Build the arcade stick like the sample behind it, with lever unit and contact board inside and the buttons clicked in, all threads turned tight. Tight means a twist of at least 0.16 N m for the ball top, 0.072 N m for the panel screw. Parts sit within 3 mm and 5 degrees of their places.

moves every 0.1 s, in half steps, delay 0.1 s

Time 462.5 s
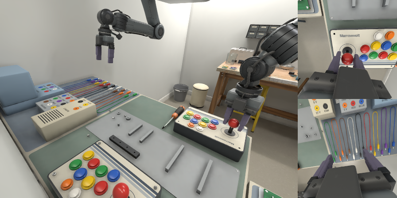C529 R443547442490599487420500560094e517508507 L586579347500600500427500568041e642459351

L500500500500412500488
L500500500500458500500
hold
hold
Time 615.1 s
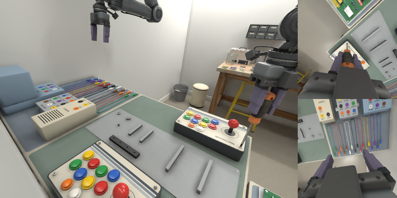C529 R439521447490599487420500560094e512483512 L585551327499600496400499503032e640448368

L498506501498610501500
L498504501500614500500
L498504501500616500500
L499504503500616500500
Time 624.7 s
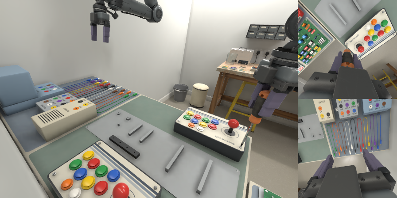C529 R439521447490599487420500560094e512483512 L584550328496600501488498599032e639439360

L501500497500386500500
L503500496500386500500
L502498499500386500500
L500500500500386500500
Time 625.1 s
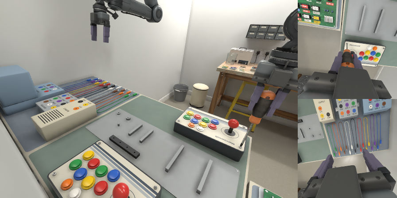C529 R439521447490599487420500560094e512483512 L584550327497600498416498555032e640441362

L500500500500394500500
L502500499500434500500e498508505
L502500499500476500500
L499498498
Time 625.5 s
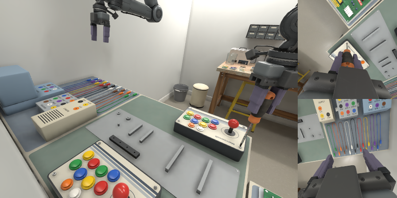C529 R439521447490599487420500560094e512482512 L585550327499600496400498496032e640445365

hold
L500500500
L500506500500502500500
L500510500500512500500
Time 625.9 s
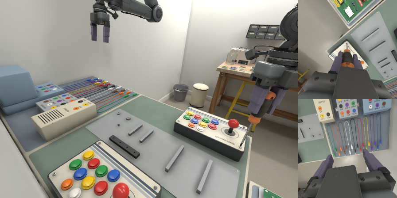C529 R439521447490599487420500560094e512482512 L585550327498600496400498496032e640444365

L498508501500550500500
L498504501500588500500
L498504501498608501500
L499504503498614501500
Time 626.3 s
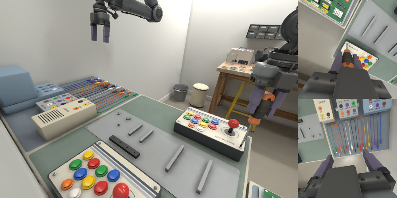C529 R439521447490599487420500560094e512482512 L584551327497600497409499541032e640443364

L499504503500616500500
L499504503500610500500
L499504503500584500500
L501504502498554501500
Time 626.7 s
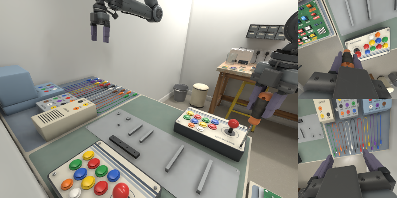C529 R439521447490599487420500560094e512482512 L584551328496600501468498595032e639440361

L501504502498542501500
L501504502500540500500
L498504501500538500500
L501504502500542500500
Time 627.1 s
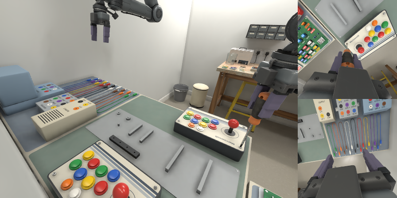C529 R439521447490599487420500560094e512482512 L584551328496600502499498600032e639440359

L501504502498570501500
L501504502498600501500
L501504502500612500500
L501504502500616500500
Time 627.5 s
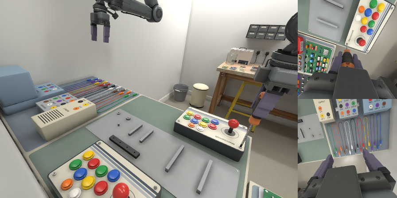C529 R439521447490599487420500560094e512482512 L584551328497600504556498583032e638439358

L501504502498616501500
L501504502498616501500
L503504501498616501500
L503504501498616501500
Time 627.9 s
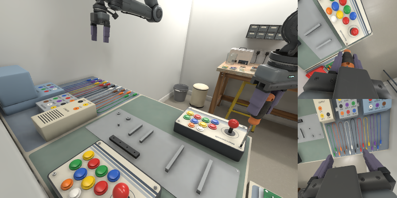C529 R439521447490599487420500560094e512482512 L584551328501600505599498511032e635439356

L502504499498616501500
L502504499500614500500
L501504497500616500500
L502504499498616501500
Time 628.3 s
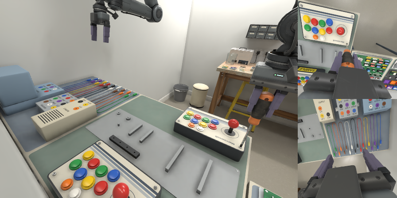C529 R439521447490599487420500560094e512482512 L585551328504600503573499431032e634437354

L500504500498616501500
L499504498500608500500
L499498498500568500500
L500492500498516501500
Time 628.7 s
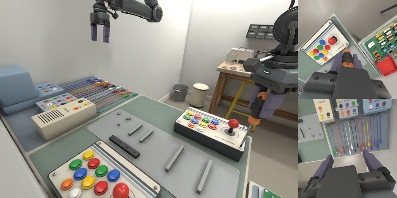C529 R439521447490599487420500560094e512482512 L585551328505600499501499400032e634436353

L500492500498456501500
L500496500501408502500
L499500503503390501500
L499500503502386499500
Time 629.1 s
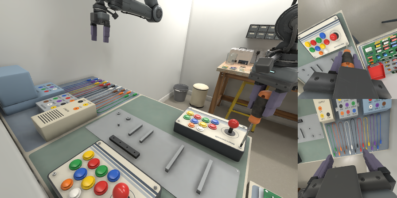C529 R439521447490599487420500560094e512482512 L585550328504600501542499409032e635435353

L498500501499386498500
L500500500499386498500
L500498500500386500500
L500498500500386500500
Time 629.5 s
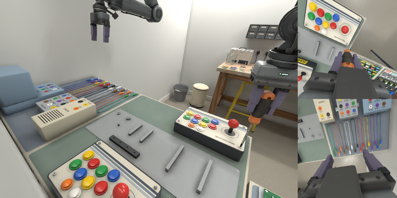C529 R439521447490599487420500560094e512482512 L585550328502600504596499473032e635437354

L498500501499386498500
L498500501500386500500
L497500499500386500500
L499500498500384500500
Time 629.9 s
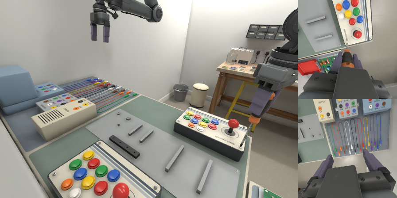C529 R439521447490599487420500560094e512482512 L584550328499600504583499556032e637438356

L499500498500384500500
L499500498500386500500
L499498498500386500500
L499500498500386500500
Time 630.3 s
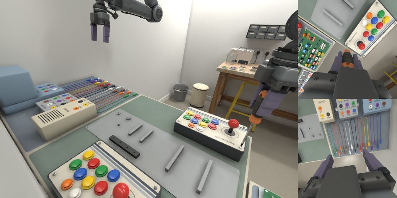C529 R439521447490599487420500560094e512482512 L584550328496600502510499600032e639438359

L501500497500386500500e505502506
L501500497500386500500
L502500499500386500500
L500500500502386499500
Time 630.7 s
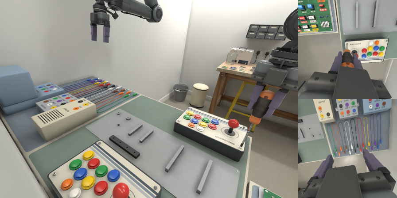C529 R439521447490599487420500560094e512482512 L584550327496600498430499572032e640439360

L500500500502386499500
L502498499500394500500
L503500501500434500500
L500500500500476500500
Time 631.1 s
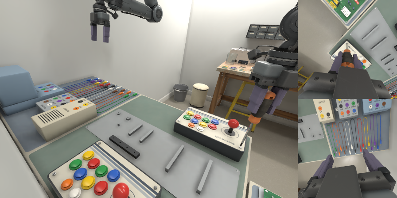C529 R439521447490599487420500560094e512482512 L585550328499600496400499500032e640443363

hold
hold
L499506498500504500500
L499512498500512500500
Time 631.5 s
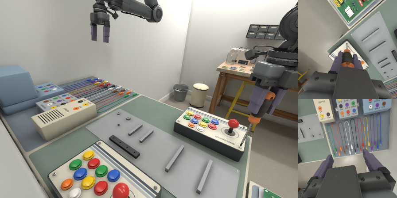C529 R439521447490599487420500560094e512482512 L584550327499600496400499496032e640443364

L498508501498548501500
L499504503498588501500
L499504503501608502500
L499504503500610500500
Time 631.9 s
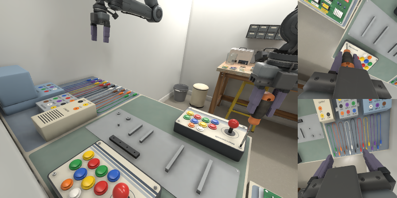C529 R439521447490599487420500560094e512482512 L584551327497600497409498541032e640442363

L499504503500584500500
L499504503500554500500
L501504502500542500500
L501504502500540500500
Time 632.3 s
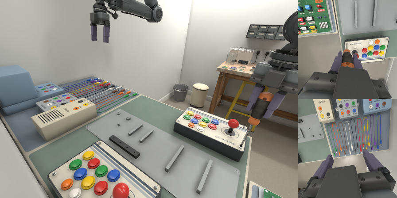C529 R439521447490599487420500560094e512482512 L584551327496600499444498583032e639440361

L501504502500538500500
L501504502498544501500
L501504502500570500500
L501504502500600500500
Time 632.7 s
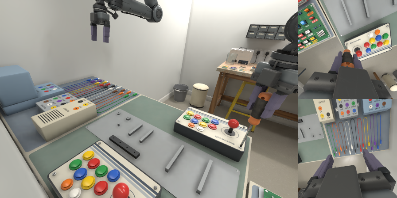C529 R439521447490599487420500560094e512482512 L584551328495600501475498597032e639439360

L502504504498612501500
L502504504498614501500
L501504502500616500500
L501504502500616500500
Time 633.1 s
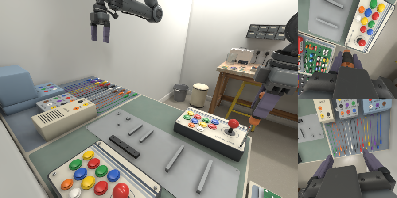C529 R439521447490599487420500560094e512482512 L584551328497600504555498583032e637438357

L503504501498616501500
L503504501498616501500
L503504501498616501500
L502504499498616501500
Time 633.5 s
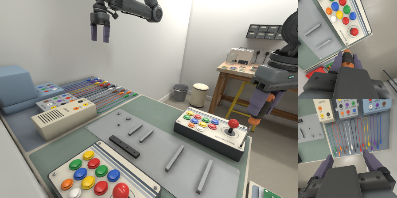C529 R439521447490599487420500560094e512482512 L585552328501600505599498511032e635438355

L502504499498616501500
L502504499498616501500
L501504497498616501500
L501504497500614500500
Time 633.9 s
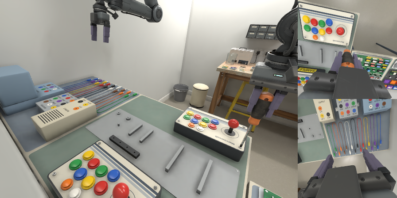C529 R439521447490599487420500560094e512482512 L585552328504600503572499431032e634437354

L499504498500614500500
L500502500498608501500
L500498500498568501500
L499492498500516500500
